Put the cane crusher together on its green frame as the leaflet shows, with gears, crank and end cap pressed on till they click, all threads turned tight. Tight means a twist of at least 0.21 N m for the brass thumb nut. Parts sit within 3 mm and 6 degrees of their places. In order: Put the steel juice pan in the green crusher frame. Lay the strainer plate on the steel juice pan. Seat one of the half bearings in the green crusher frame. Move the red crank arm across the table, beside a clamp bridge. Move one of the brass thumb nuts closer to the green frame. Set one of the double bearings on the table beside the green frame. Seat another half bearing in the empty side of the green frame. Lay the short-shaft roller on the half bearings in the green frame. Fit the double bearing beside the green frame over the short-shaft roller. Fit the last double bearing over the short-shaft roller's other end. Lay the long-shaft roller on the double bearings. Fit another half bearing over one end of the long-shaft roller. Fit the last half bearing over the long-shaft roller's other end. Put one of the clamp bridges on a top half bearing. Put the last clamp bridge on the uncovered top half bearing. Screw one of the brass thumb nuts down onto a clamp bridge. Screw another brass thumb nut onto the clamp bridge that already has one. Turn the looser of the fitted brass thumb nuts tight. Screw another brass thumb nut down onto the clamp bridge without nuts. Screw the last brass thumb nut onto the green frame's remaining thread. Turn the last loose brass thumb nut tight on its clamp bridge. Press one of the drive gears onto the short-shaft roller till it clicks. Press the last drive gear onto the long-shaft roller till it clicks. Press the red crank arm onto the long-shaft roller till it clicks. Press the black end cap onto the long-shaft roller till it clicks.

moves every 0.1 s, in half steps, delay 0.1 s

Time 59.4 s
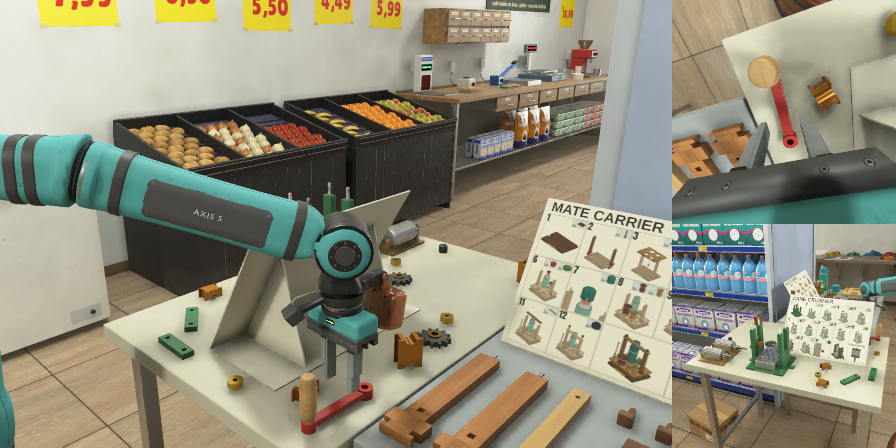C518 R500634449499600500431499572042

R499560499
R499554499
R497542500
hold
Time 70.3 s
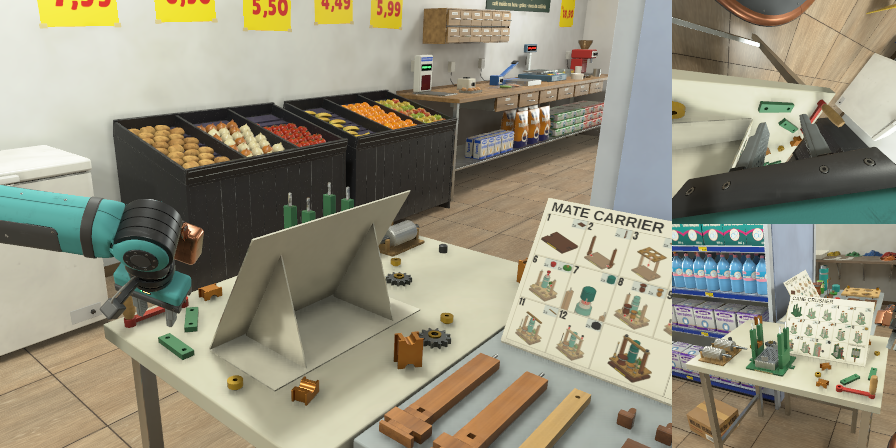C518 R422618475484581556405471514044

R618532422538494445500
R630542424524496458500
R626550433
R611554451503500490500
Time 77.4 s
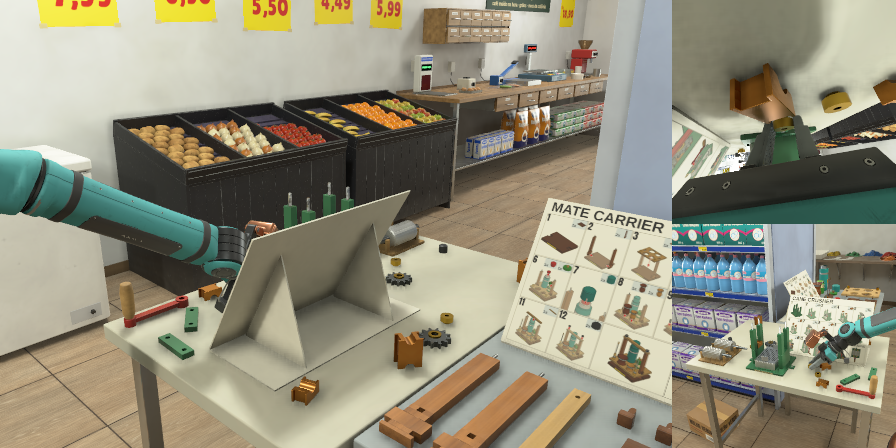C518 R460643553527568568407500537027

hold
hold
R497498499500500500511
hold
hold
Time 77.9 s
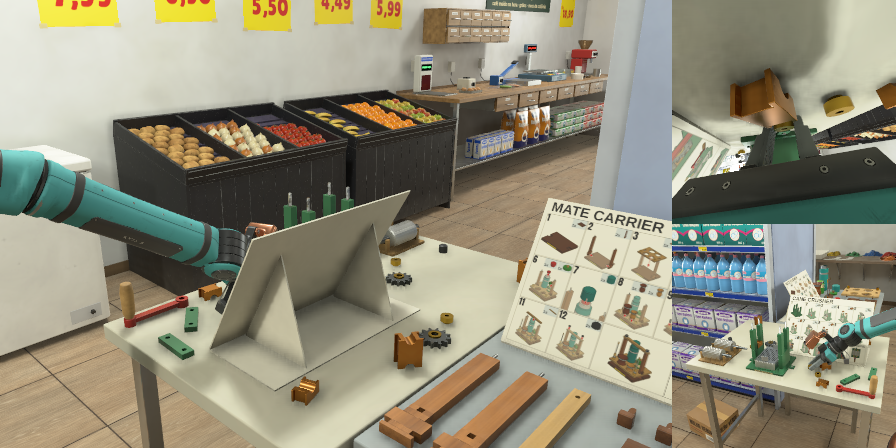C518 R460644553527568568407500537028

hold
R499498498
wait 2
R499480498
R498462494
R497434482500502504500
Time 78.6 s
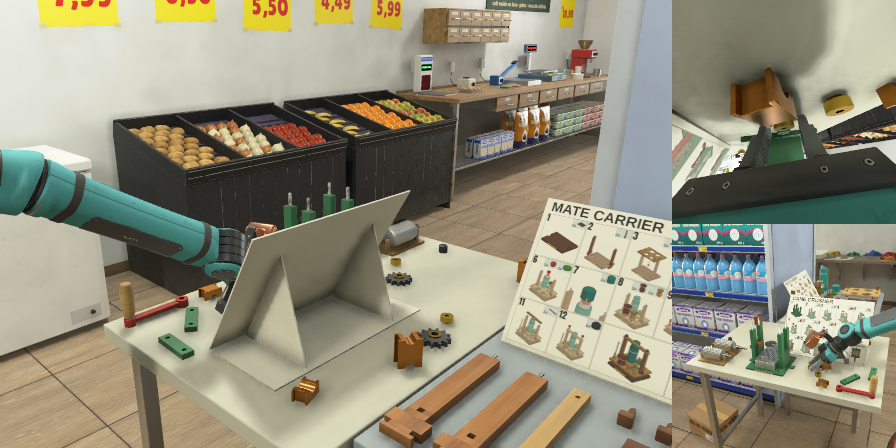C518 R460643553527568568407500537038

R499414466499504509514
R514392454497506514500
R529378448494508517500
R541366447492510518500
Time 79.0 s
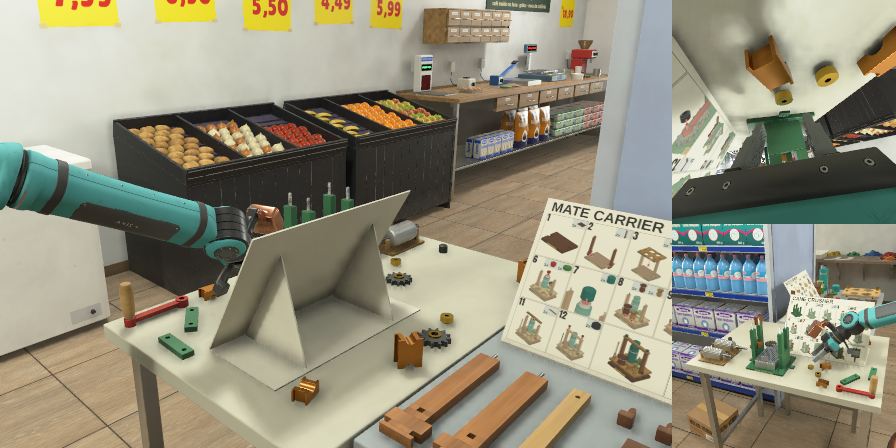C518 R461630549525570567408496538052

R547360448491512519500
R551358447489512520500
R551358448489514520500
R554360445487514519500
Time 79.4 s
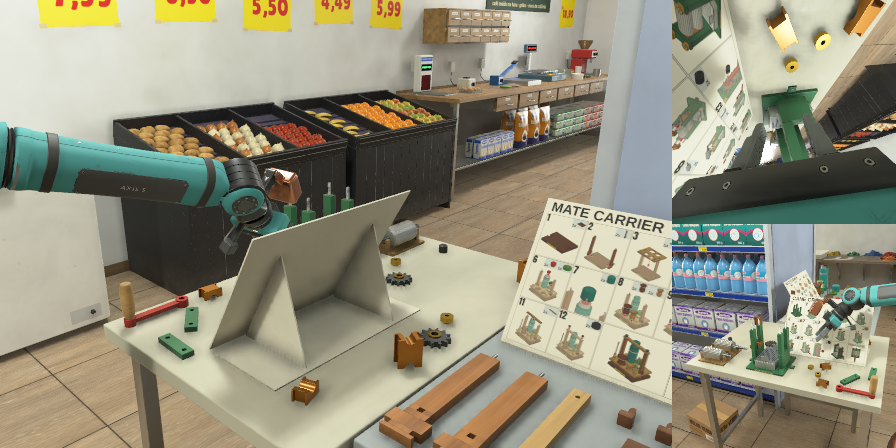C518 R468609541521575562411488544052

R557362444488516520500
R561364440485516519500
R566370435486518520500
R576382428484520519500
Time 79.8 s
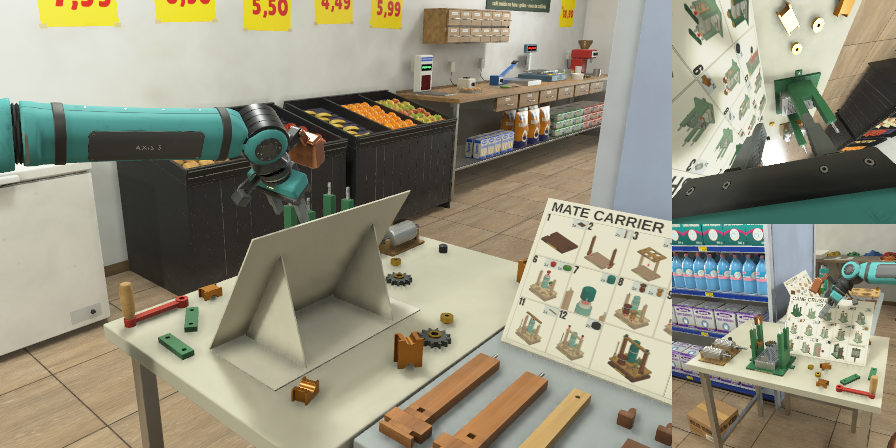C518 R477588532517581555417482552052

R587398420484520520500
R600420409482522520500
R609444401482522519500
R614470396481524518500
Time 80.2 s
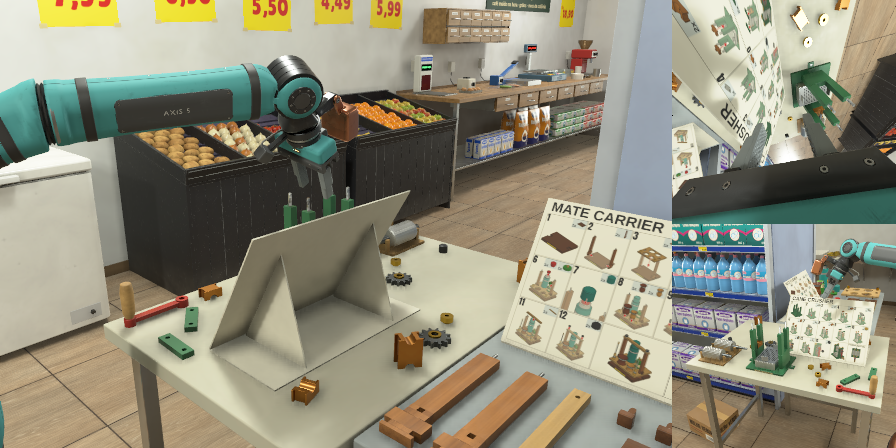C518 R491572520514588546425479563052

R617492393480526517500
R615520395480528516500
R610544398479528516500
R598576408478530515500
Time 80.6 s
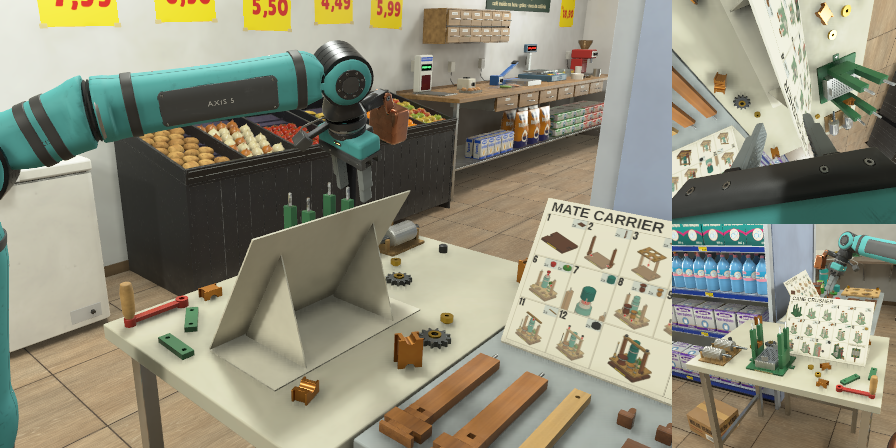C518 R509571504511593535437479575052

R585602420477530515500
R567626435477532515500
R554640447476532515500
R543650456476534513500
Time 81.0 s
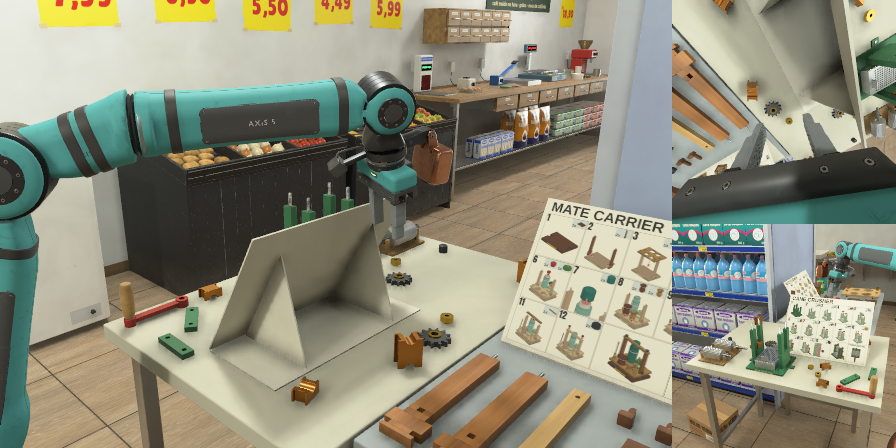C518 R522587491507597523452483586052

R535654460476534512500
R530652463475536511500
R526644467475534509500
R522618474478530507500
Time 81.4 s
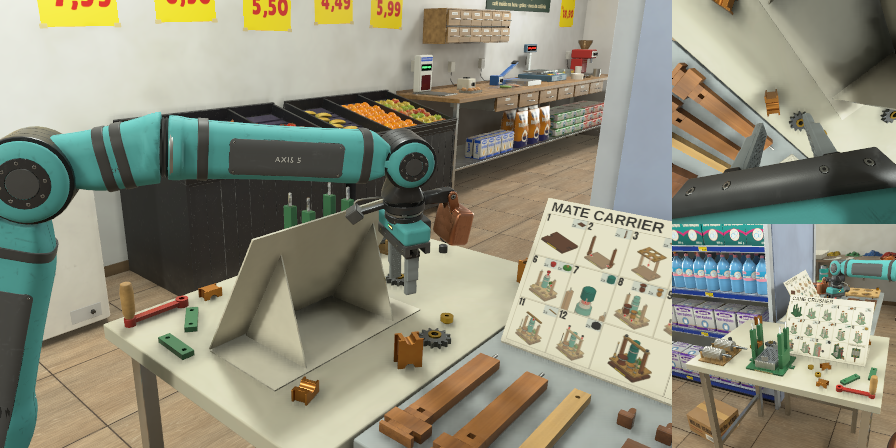C518 R528610485503600509470492595052

R514586481484522506500
R507550487
R502522492
hold
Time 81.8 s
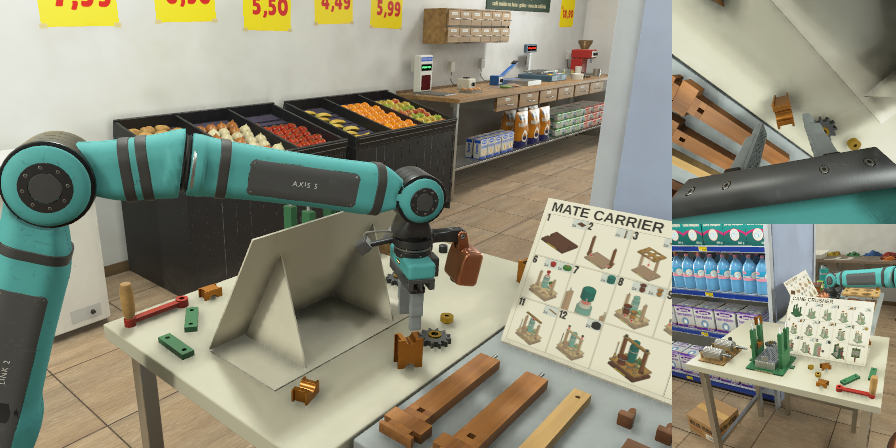C518 R531624482500600501482499598052

hold
hold
hold
R498514500
R498530502500502500500
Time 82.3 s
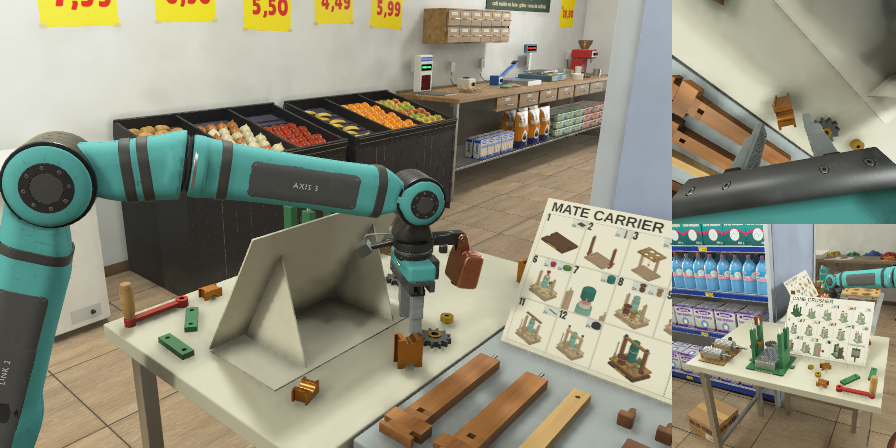C518 R531625482500600500482500598052

R498552502
R498562500
R498556500
R496542497
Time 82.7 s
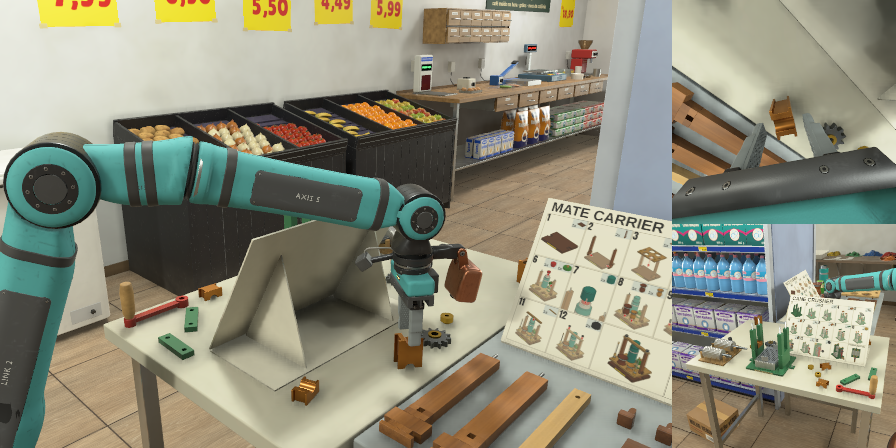C518 R531633483500600500483500598052

R496522499
hold
hold
R498498498500500500460
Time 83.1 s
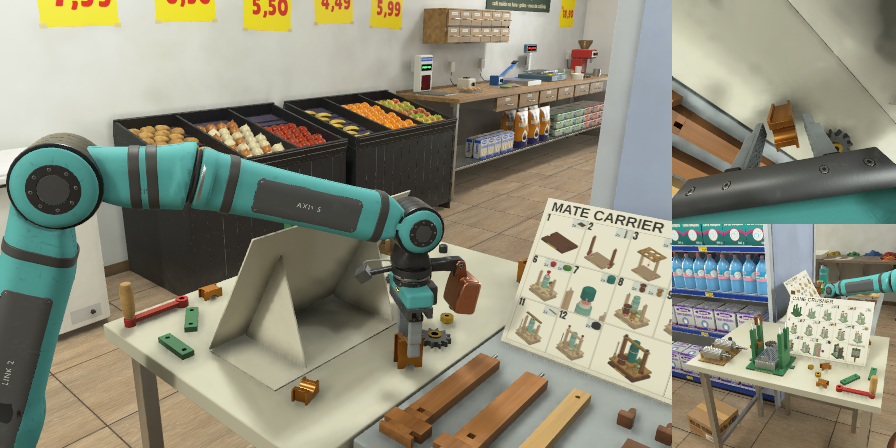C518 R531637483500600500483500598052

R498498498500500500460
R498498498500500500460
R498498500500500500471
R498496500
R498488500
R498476500
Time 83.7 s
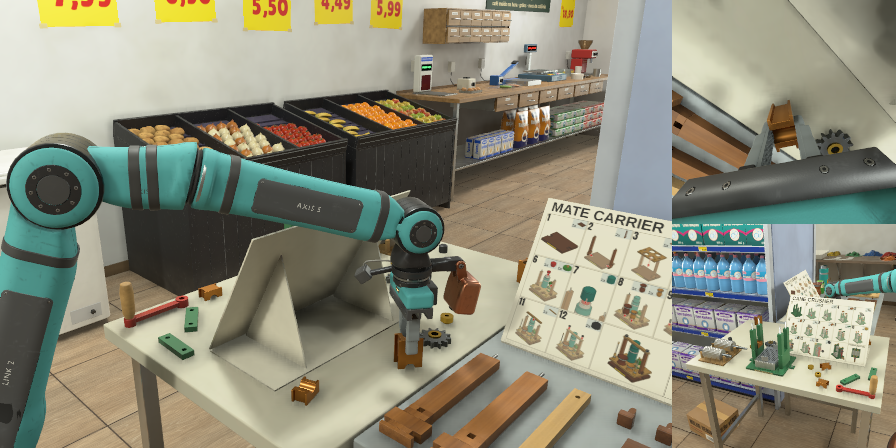C518 R531637482500600500483500598029

R498454500
R496436497
R498432498
R498442498
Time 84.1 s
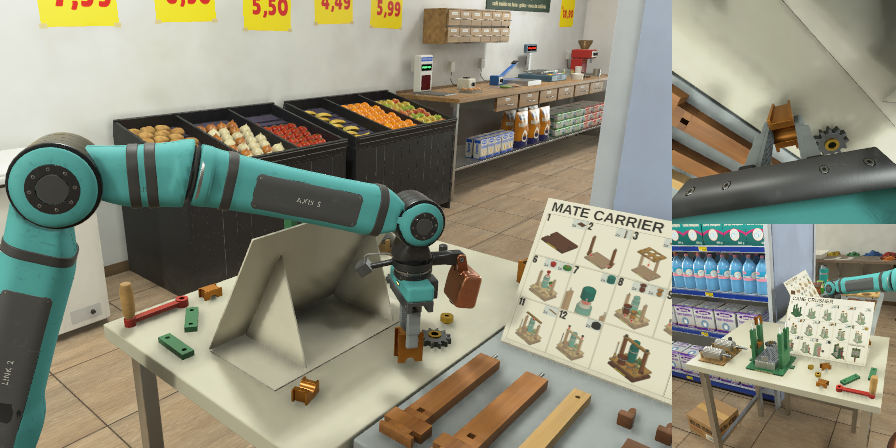C518 R531633483500600500483500598029

R498462498
R498478500
hold
hold
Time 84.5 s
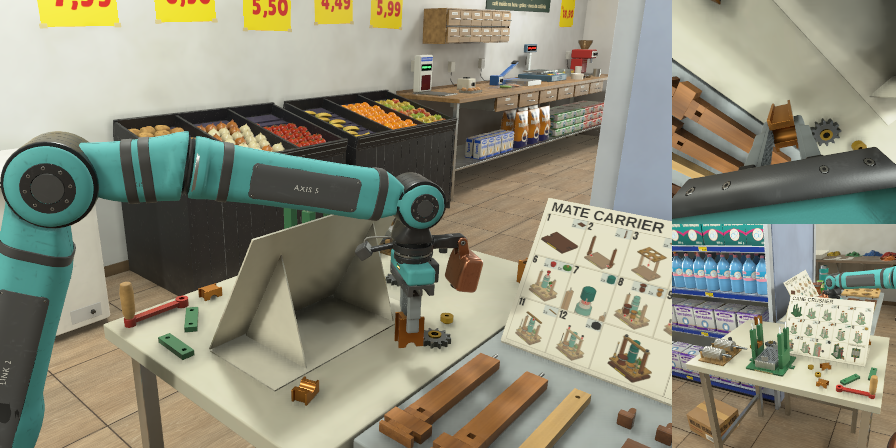C518 R531626482500600500483500598029

hold
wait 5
R494476501500502498500
R489456506500506498500
R483418513500510498500
